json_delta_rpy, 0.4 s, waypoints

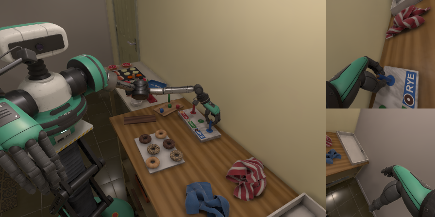R 448 -262 537, 0 0 -100, 100 0 0, 96, tips 15 -12 123, 21 106 124, 4 106 125, -13 107 122, -28 104 102. L 512 626 90, -1 2 -100, -99 -11 1, 12, tips 16 -32 124, 24 -58 125, 5 -60 124, -10 -43 56, -22 -42 51. Base. Camera 785 -367 841, -44 71 -55, 85 53 0

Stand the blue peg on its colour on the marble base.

{"right": {"position": {"x": -0.1, "y": -0.2, "z": 0.0}}, "left": {"position": {"x": 1.1, "y": -2.0, "z": -0.1}, "rotation": {"roll": -0.2, "pitch": -0.8, "yaw": 44.6}, "grip": 0.15, "thumb": {"thumb_x": 0.0, "thumb_y": 0.0, "thumb_z": -1.0}, "index": {"index_x": 0.0, "index_y": -2.5, "index_z": -0.1}, "middle": {"middle_x": 0.0, "middle_y": -2.8, "middle_z": 0.1}, "ring": {"ring_x": 0.0, "ring_y": 1.0, "ring_z": 1.0}, "little": {"little_x": 0.0, "little_y": 1.0, "little_z": 1.0}}, "base": {"forward": -0.1, "left": 0.0, "turn_left": 0.0}}
